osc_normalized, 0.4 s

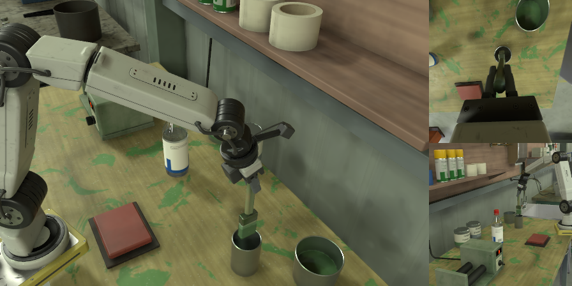R 435 -340 274, 32 -12 -94, -34 -94 0, 13. Camera -42 -631 799, 61 51 -61, 64 -77 1

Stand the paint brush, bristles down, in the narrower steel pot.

[0.006, -0.008, -0.183, 0.000, 0.000, 0.000, 1.00]
